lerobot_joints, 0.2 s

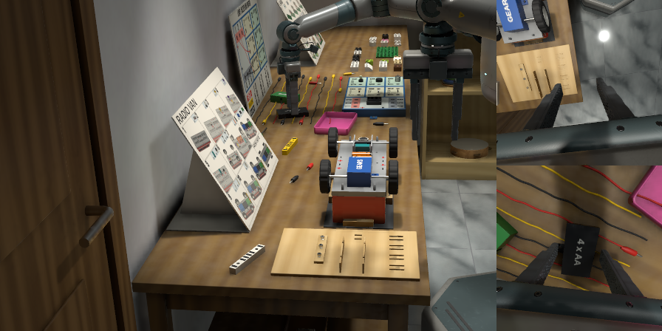R joints 94 75 -107 84 92 -77 13, 541 -630 28, -1 0 -100, 8 100 0, 80. L joints 118 70 -98 113 106 -103 114, 489 421 267, 0 0 -100, -94 35 0, 65. Torso joints 608. Base. Camera 1076 1739 760, -14 -92 -36, -98 18 -6
{"right_j1.pos": 93.9, "right_j2.pos": 75.2, "right_j3.pos": -106.8, "right_j4.pos": 84.1, "right_j5.pos": 92.5, "right_j6.pos": -77.3, "right_j7.pos": 12.9, "right_grip.pos": 62, "left_j1.pos": 118.0, "left_j2.pos": 69.5, "left_j3.pos": -98.0, "left_j4.pos": 113.2, "left_j5.pos": 106.2, "left_j6.pos": -102.7, "left_j7.pos": 114.3, "left_grip.pos": 51, "t1.pos": 607.5, "forward.pos": 0.0, "left.pos": 0.0, "turn_left.pos": 0.0}

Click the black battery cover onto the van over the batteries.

{"right_j1.pos": 93.0, "right_j2.pos": 75.1, "right_j3.pos": -106.9, "right_j4.pos": 84.0, "right_j5.pos": 92.4, "right_j6.pos": -76.1, "right_j7.pos": 13.0, "right_grip.pos": 62, "left_j1.pos": 118.0, "left_j2.pos": 69.5, "left_j3.pos": -98.0, "left_j4.pos": 113.2, "left_j5.pos": 106.2, "left_j6.pos": -102.7, "left_j7.pos": 114.3, "left_grip.pos": 51, "t1.pos": 607.6, "forward.pos": -0.1, "left.pos": 0.1, "turn_left.pos": 0.0}
